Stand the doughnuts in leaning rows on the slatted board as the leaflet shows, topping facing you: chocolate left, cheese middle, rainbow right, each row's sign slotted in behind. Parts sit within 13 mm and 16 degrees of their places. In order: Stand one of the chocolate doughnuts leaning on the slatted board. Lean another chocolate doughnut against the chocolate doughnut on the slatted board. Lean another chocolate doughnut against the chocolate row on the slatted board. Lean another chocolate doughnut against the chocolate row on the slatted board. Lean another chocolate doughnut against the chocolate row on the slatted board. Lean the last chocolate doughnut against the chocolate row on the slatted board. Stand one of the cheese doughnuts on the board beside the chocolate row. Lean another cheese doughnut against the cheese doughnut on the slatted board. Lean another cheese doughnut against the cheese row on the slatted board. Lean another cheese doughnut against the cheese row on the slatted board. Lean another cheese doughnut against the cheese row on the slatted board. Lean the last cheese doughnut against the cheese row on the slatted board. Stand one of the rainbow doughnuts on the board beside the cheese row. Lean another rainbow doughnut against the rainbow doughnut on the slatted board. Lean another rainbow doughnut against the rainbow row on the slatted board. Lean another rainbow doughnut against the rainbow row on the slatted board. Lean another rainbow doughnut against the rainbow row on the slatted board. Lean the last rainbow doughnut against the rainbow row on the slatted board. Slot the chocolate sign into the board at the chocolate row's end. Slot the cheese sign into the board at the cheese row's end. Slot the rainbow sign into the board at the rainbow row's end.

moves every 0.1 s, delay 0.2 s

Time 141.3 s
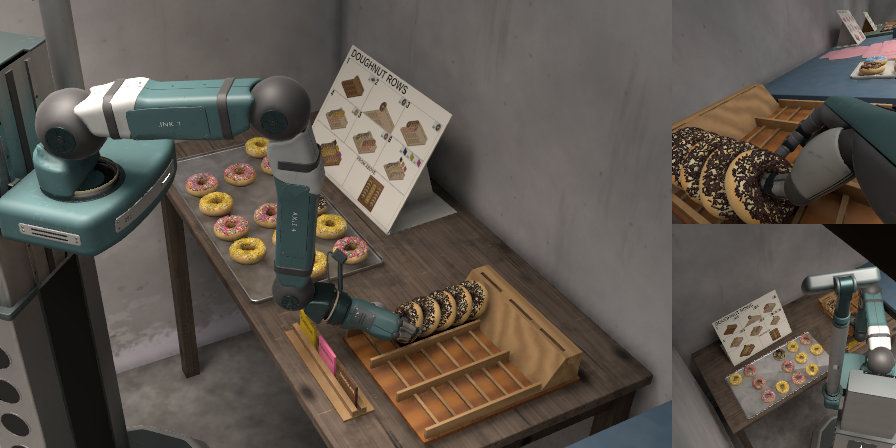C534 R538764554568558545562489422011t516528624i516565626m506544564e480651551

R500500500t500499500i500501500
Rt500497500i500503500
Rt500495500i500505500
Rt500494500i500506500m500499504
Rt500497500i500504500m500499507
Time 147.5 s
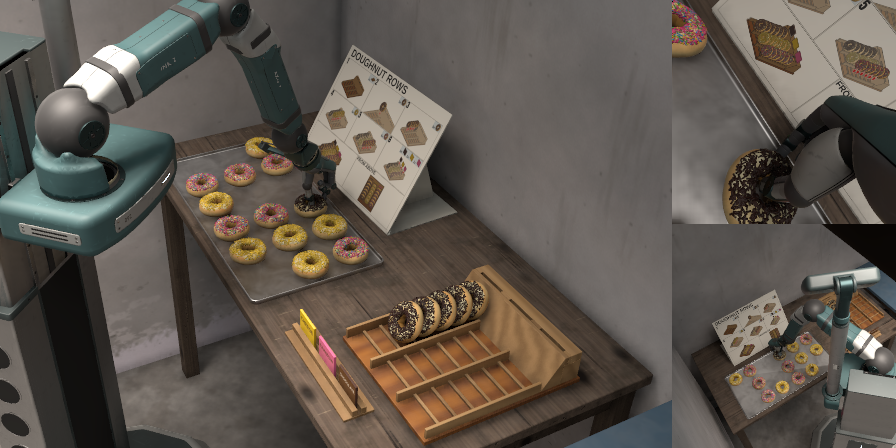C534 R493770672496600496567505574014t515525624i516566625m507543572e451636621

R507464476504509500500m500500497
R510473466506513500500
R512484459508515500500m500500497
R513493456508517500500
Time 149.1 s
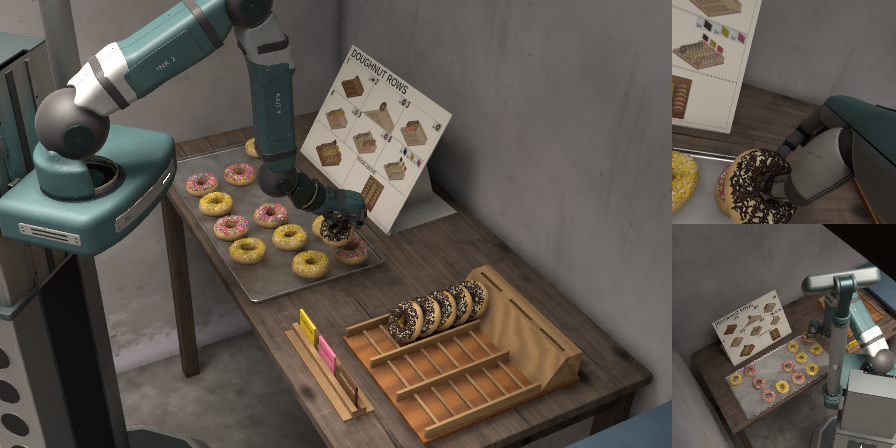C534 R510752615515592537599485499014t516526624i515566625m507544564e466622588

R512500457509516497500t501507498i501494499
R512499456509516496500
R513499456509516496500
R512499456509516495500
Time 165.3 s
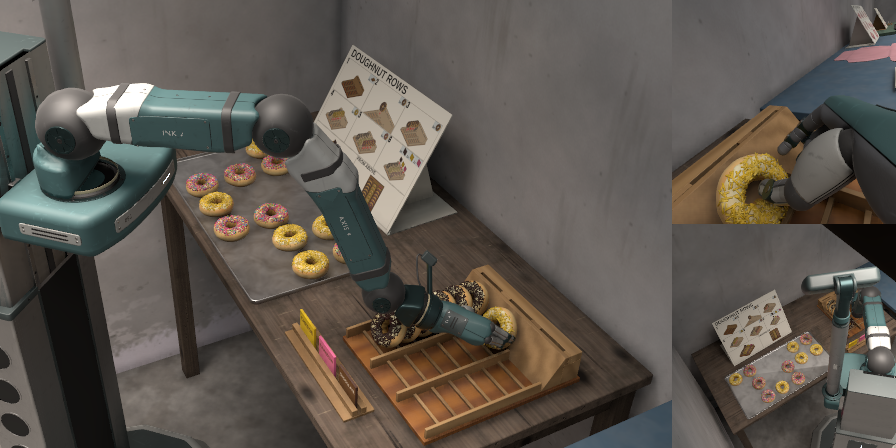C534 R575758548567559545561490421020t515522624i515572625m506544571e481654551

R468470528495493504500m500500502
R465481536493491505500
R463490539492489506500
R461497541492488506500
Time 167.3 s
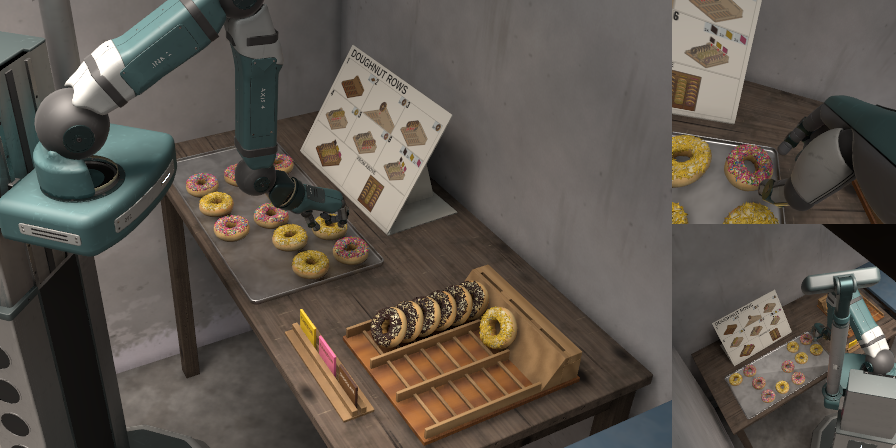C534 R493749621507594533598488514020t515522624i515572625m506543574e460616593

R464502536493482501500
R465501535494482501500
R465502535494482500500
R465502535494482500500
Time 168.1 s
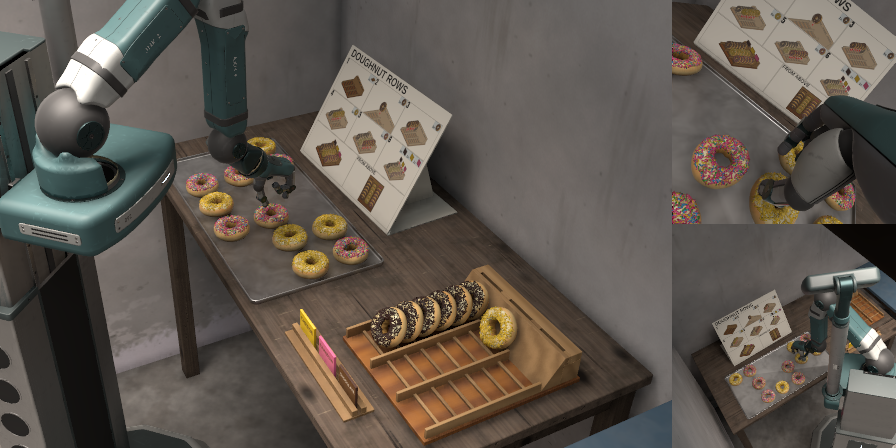C534 R465751647495599514578495563020t515522624i515572625m506543574e443613612

R464502534494482499500
R464502534495482499500
R464501534495482498500
R464502532495482498500
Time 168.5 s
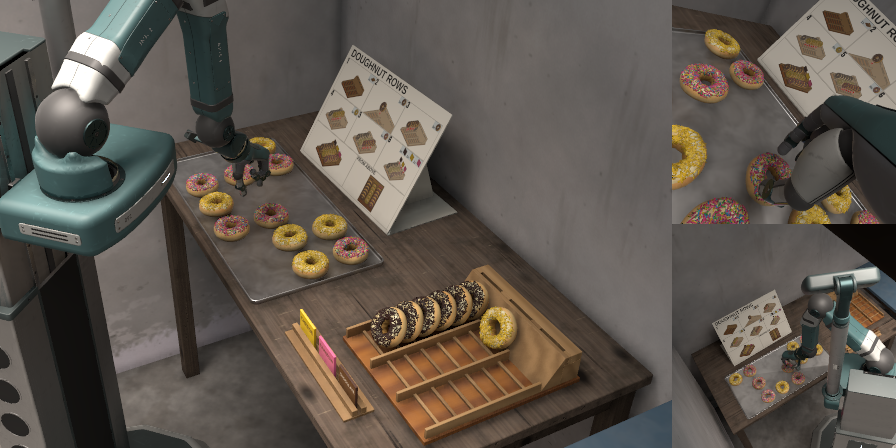C534 R453752659495600505561499579020t515522624i515572625m506543574e433613619

R465502531495483498500
R471501526496486499500
R478500520497490499500
R486500511
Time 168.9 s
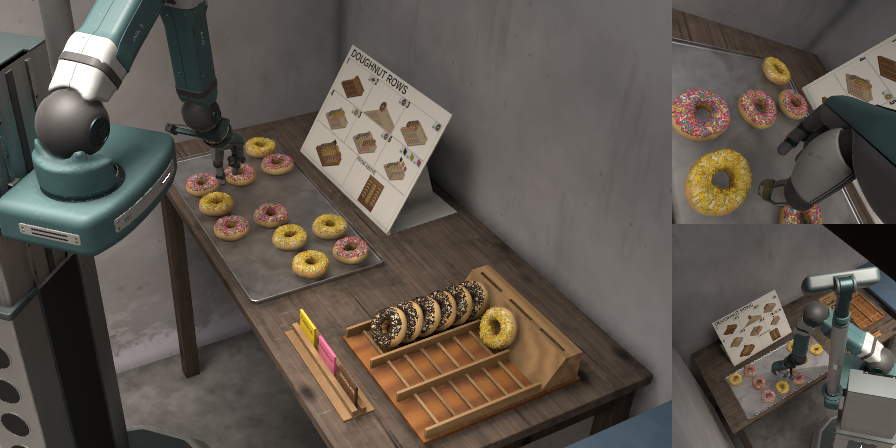C534 R440753671498600497541504591020t515522624i515572625m506543574e424614625

R494500504500498500500
hold
R499500500
hold
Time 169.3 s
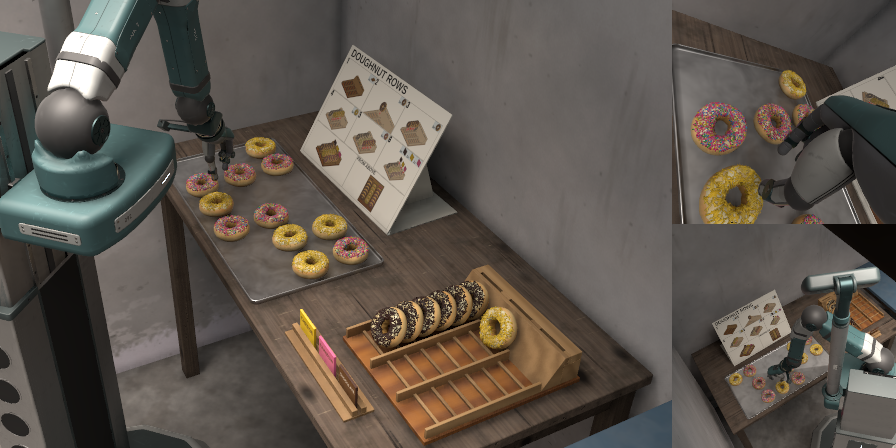C534 R437753673498600496536505593020t515522624i515572625m506543574e422614626

hold
hold
R499500499
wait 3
R501511500
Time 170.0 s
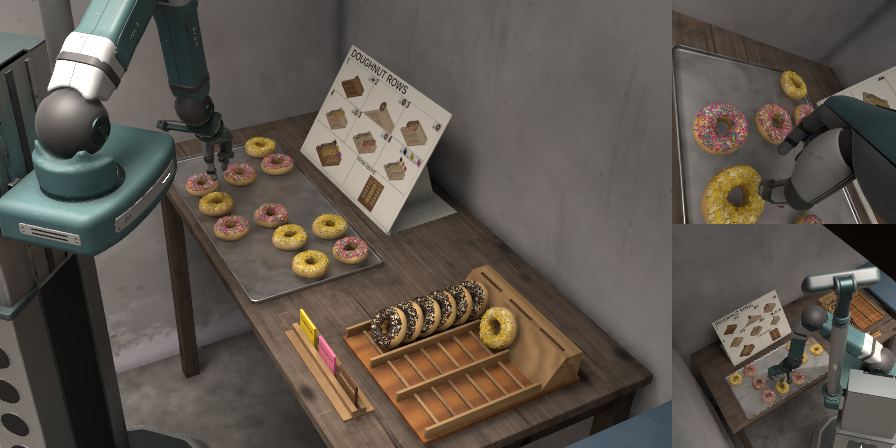C534 R436753673498600496536505593020t515522624i515572625m506543574e422614626

R501523500
R501532500
R500534500
R500530500500500500500
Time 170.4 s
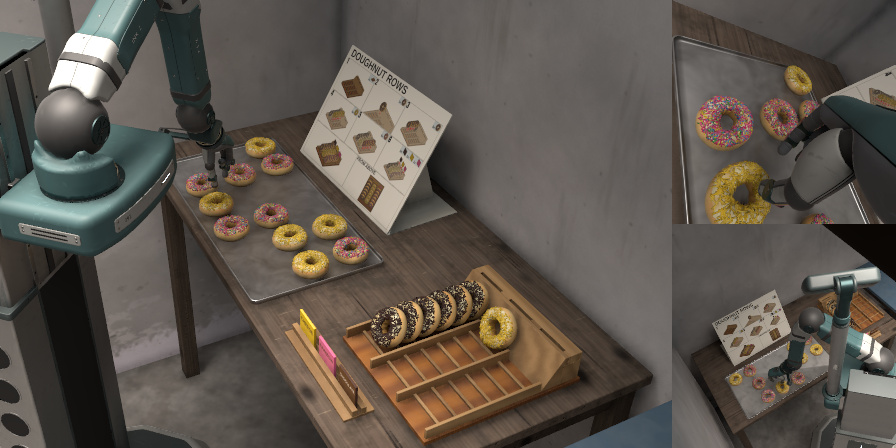C534 R436761673498600495536505593020t515522624i515572625m506543574e423621630

R500522500
R500511500
hold
hold
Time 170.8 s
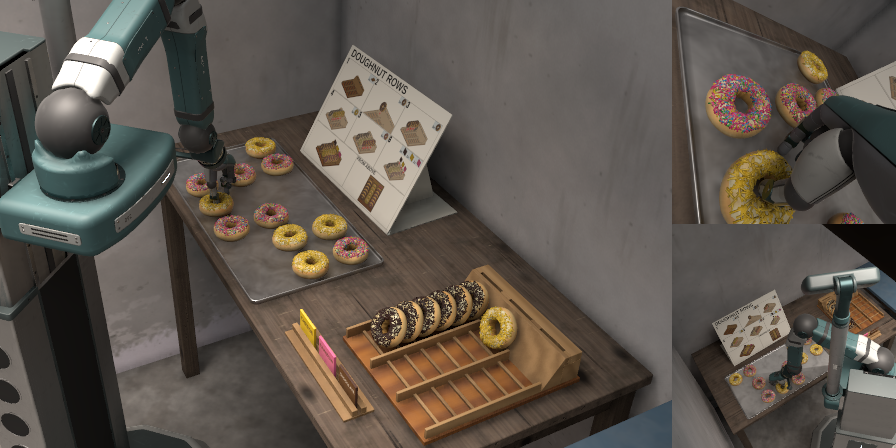C534 R436771673498600495536505593020t515522624i515572625m506543574e425630634

Rt501504500i500495500
hold
Ri500495500
Rt500503500i500495500
Rt500501500i500497499
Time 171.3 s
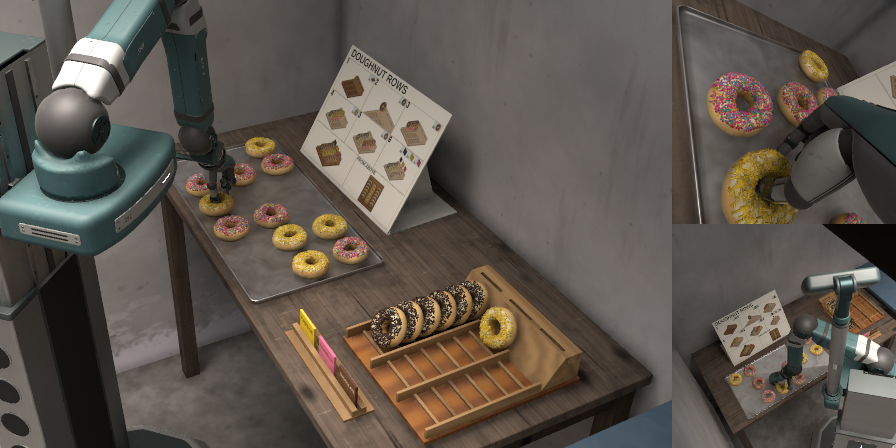C534 R436771673498600495536505593015t515525624i515568626m506543574e425630634

Rt500505499i501494498m500500497
R500498499
R501488499500501500500t501507499i501494499m500500497
R503475497500502501500m500500497
R511465490501505501500m500500497
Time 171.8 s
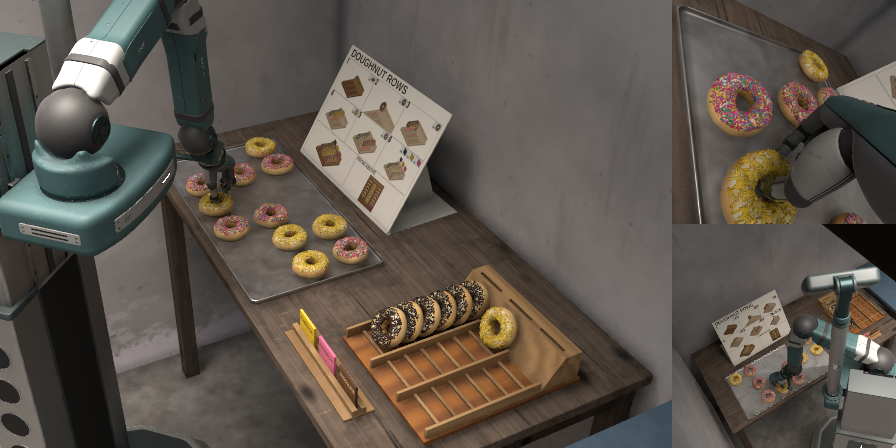C534 R437769673498600495537505593014t515526624i516566625m506543571e425628633

R520463481503509501500t500506499m500500497
R529472473505514501500
R534482468506517502500m500500497
R536490466506518502500
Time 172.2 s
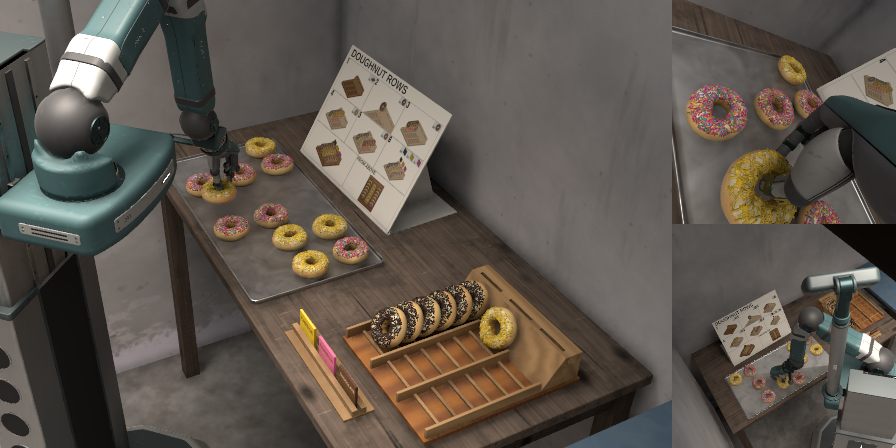C534 R444755666496600500548502588014t515526624i516566625m506543568e428616625

R537492466506518502500
R537494465506518501500m500501499
R536495465506518501500
R536495465506518501500
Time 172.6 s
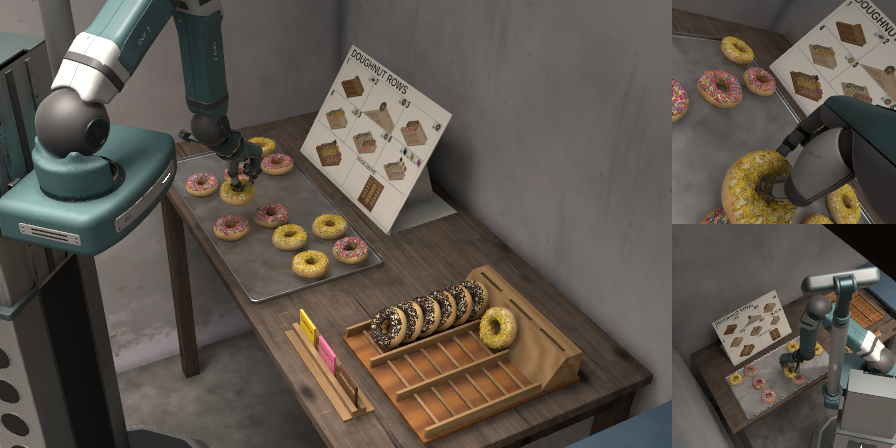C534 R458751653495599510569496572013t515526624i516566625m506544565e437613617

R536495465506518500500
R536495464506518500500
R536495465506518500500
R537495464507519499500
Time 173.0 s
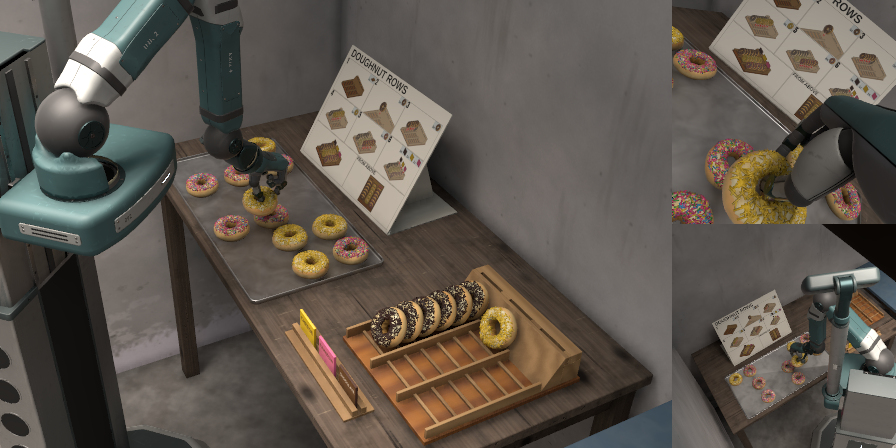C534 R472749640498598520586491551014t515527624i516566625m506544565e446613608

R537495464507518499500
R536495463507518499500
R537494463507518499500t501507499i500493499
R537494462507518498500
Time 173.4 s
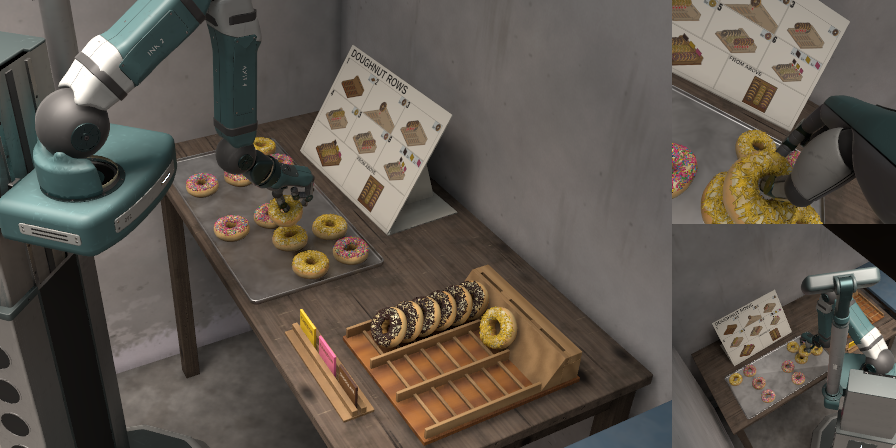C534 R485747628504596528595487529014t515527624i516566625m506544565e455613598

R538495462507518498500
R539495460507518497500
R540494460507517497500
R540494459508517497500
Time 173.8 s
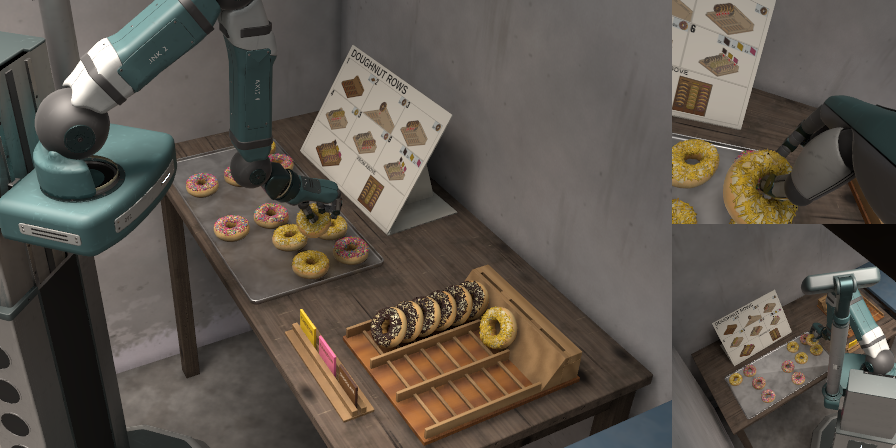C534 R503745612516591537599483499013t515527625i515566626m507544565e461614587

R540494459508517496500
R540494459508516496500
R540494459508516496500
R541494459508515496500
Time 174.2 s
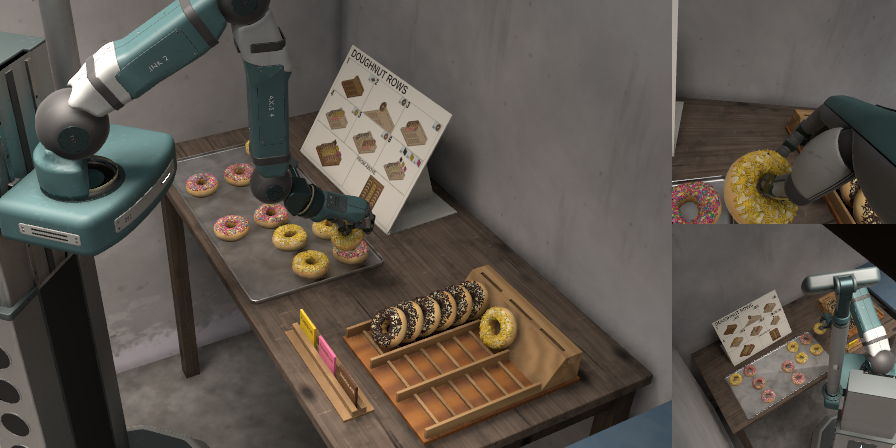C534 R518742598528587541595481476013t515527625i515566626m507544565e466616576

R541494459507514495500
R540494459507514495500
R540493459508513495500
R540493459508513494500
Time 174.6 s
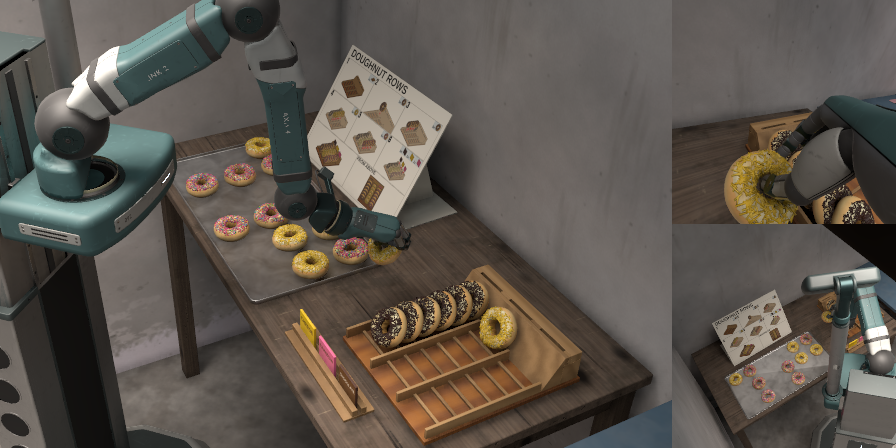C534 R537739580543579544586479453013t515527625i515566626m507544565e469620567

R540495459507512494500
R539498460507511494500
R538502461507510494500
R536511463506509495500
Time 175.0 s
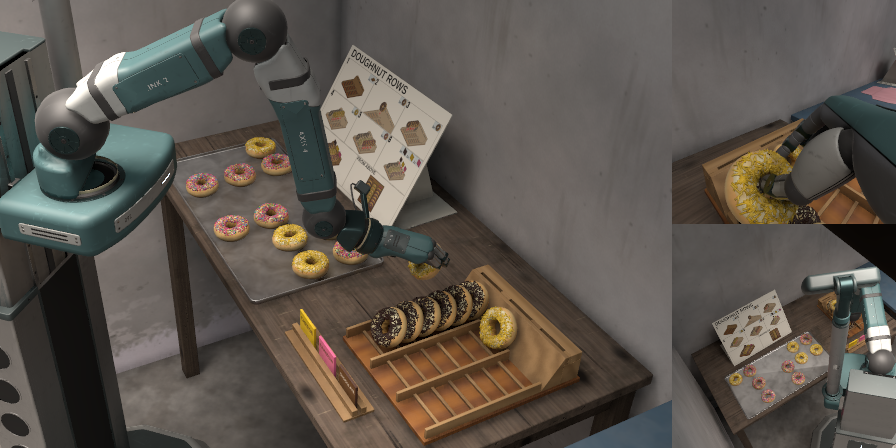C534 R552737566555571544576479438013t515527625i515565626m507544565e473625559

R533520466506508495500
R527529471505507495500
R521534477504505496500
R514531483503504497500
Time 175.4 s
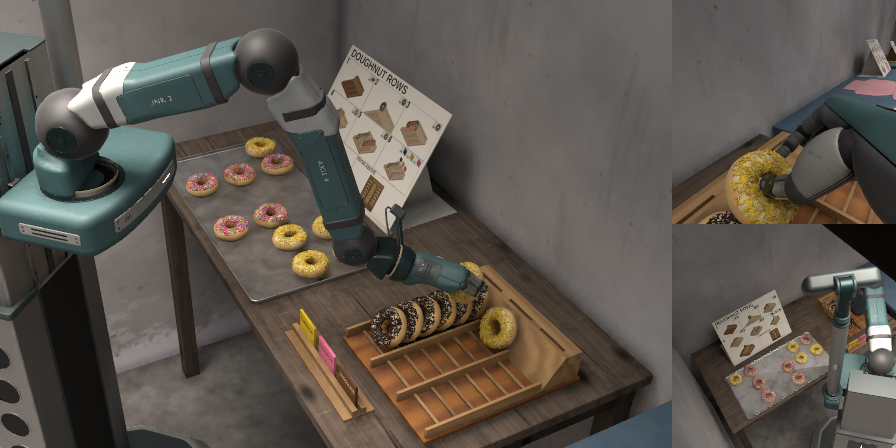C534 R567742552565562543566481427013t515527625i515565626m507544565e478639552

R509524489
R504514495
hold
R500500499
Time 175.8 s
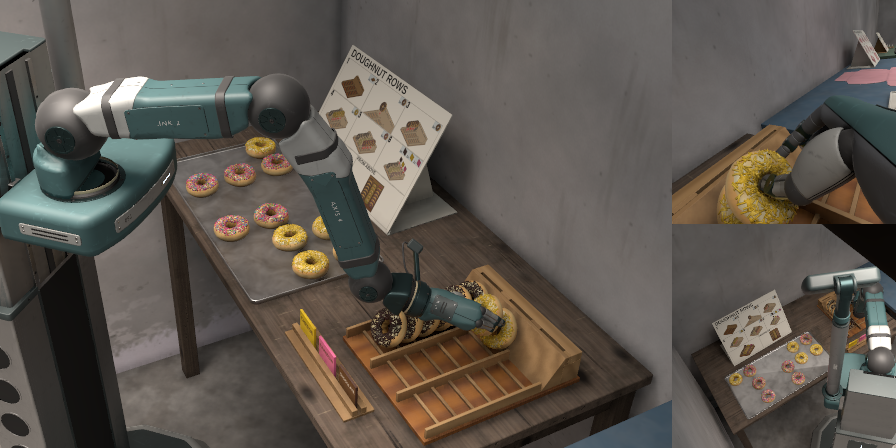C534 R573754546569559542562481424013t515527625i515565626m507544565e480652550

hold
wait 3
R501500500
hold
hold
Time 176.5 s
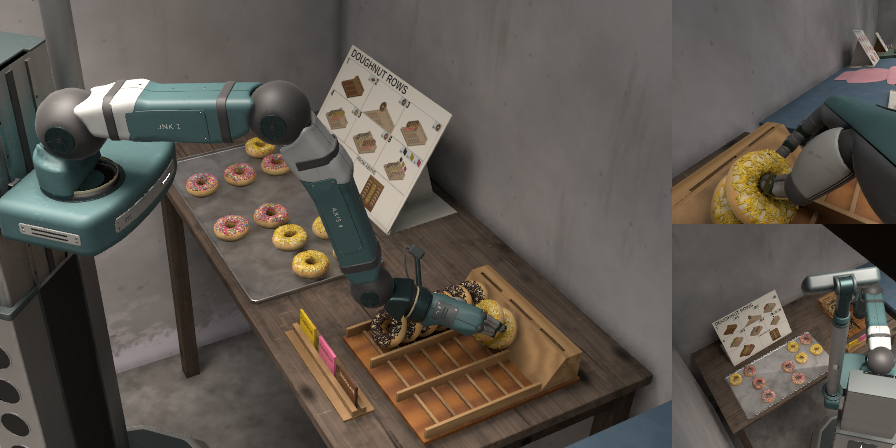C534 R573754546569559541562481424013t515527625i515565626m507544565e480652550

hold
R499505500
R499511500501500500500
R499515499
R498515499
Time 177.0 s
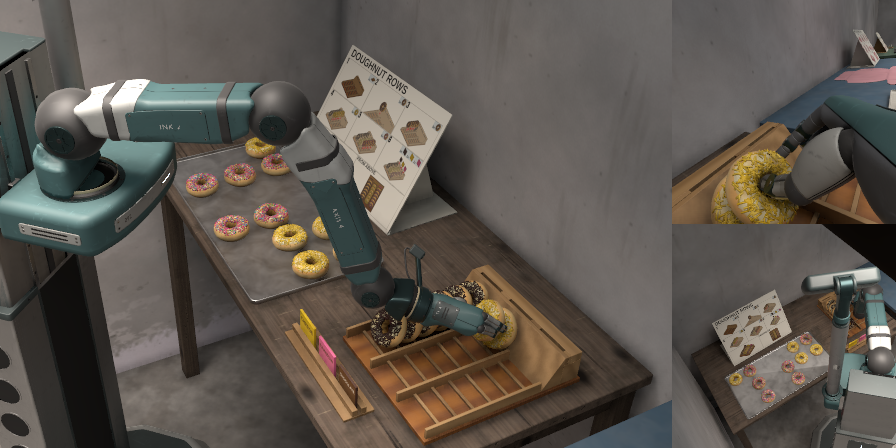C534 R573756546569559542562481424013t515527625i515565626m507544565e480654550

R498514498
R499512498500500500500
R499508499
hold
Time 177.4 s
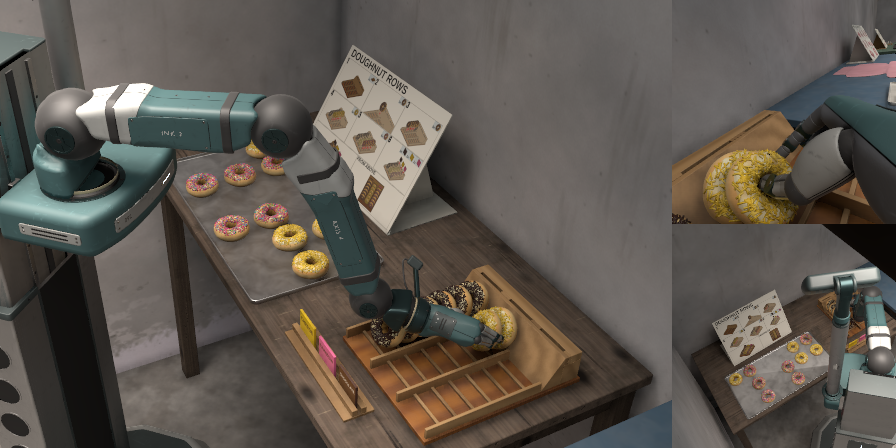C534 R573762546570559542561481423013t515527625i515565626m507544565e481659549

hold
Rt500505499i501495499
Rt500502500i500498500
Rt500499500i500501500
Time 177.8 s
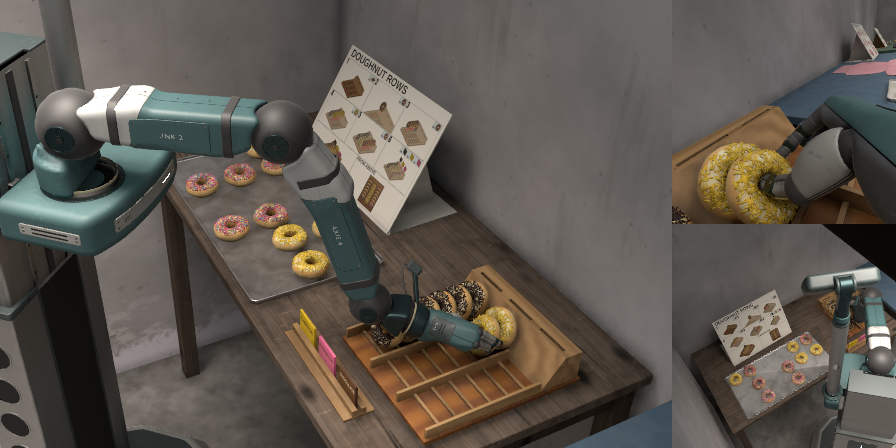C534 R572763546570559542561481423013t515527625i515565626m507544565e481660549

Rt500497500i500503500
Rt500495500i500505500
Rt500495500i500506500m500499503
Rt500497500i500503500m500498504
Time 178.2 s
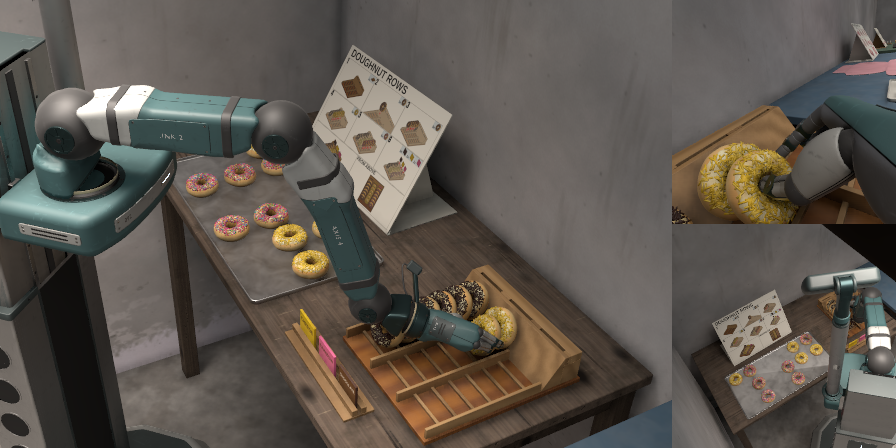C534 R572763546570559542561481423017t515524625i515569626m507544565e481660549

Rm500499507
Rm500500506
Rm500501505
R499499499
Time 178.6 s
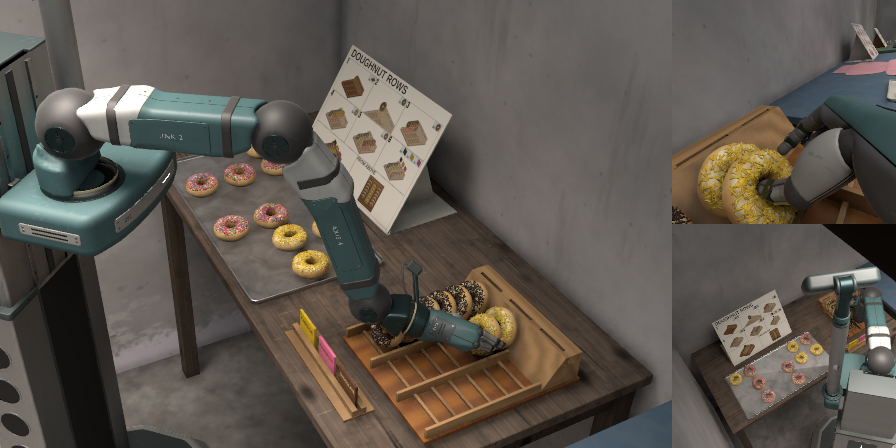C534 R572763546570559542561481423021t515522625i515572626m507543570e481660549

R492494496500501500500
R485486494t500501500
R480474500499500501500
R479466509497497503500
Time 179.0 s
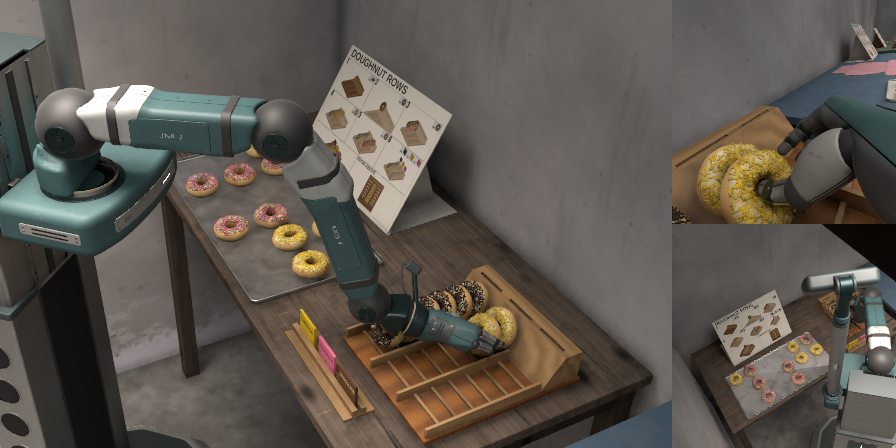C534 R569760544570559541561481423021t515522625i515572626m507543574e480656549

R479465524494494505500
R478471537491490507500
R477482545490488508500
R476492548490486509500
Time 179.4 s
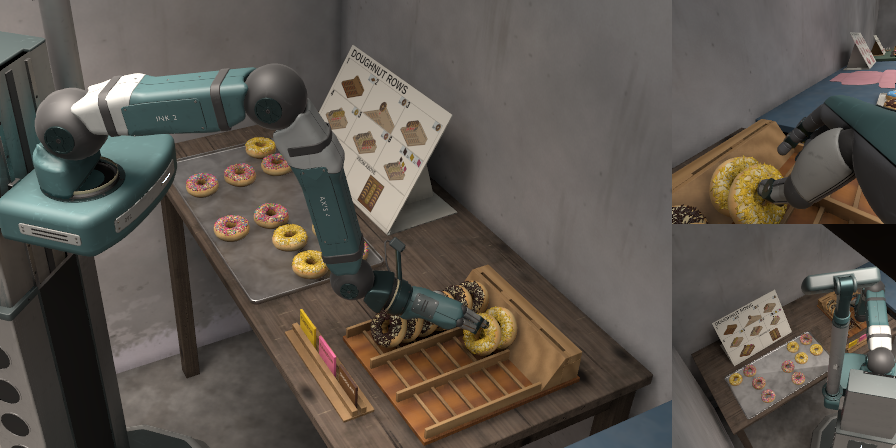C534 R560747552563566541567479429020t515522625i515572626m507544574e477638552

R476499548490486509500
R477502548489485508500
R477502548490485507500
R477503547490485507500
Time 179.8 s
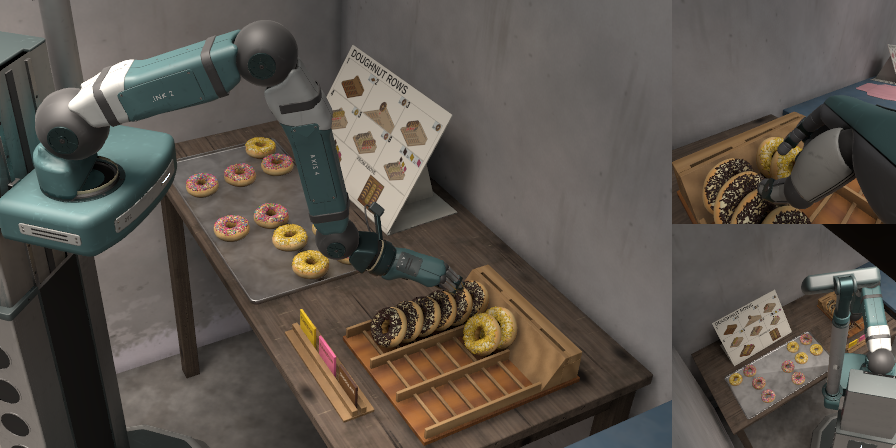C534 R551746568549577541580479444020t515522625i515572626m507544574e474629562

R477503546490484507500
R478502545490484506500
R478502544491484506500
R478503544491484505500
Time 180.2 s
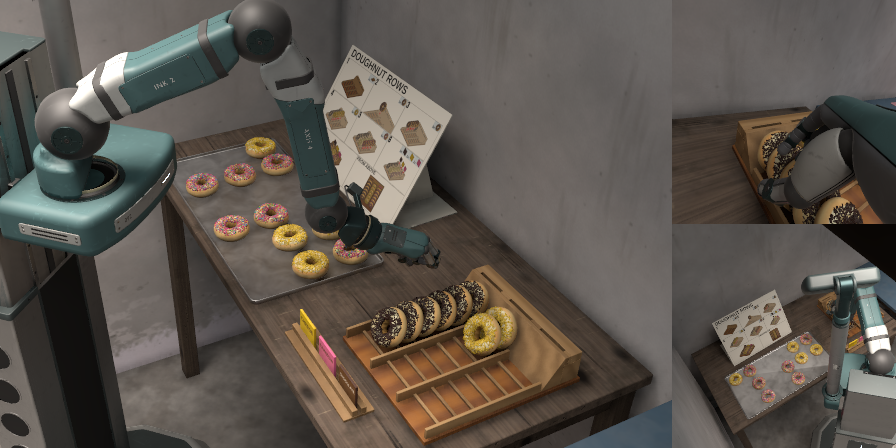C534 R541748586532587537592480467020t515522625i515572626m507544574e471624571

R478503543491484505500
R478503542491484505500
R479502542491483504500
R479502542491483504500
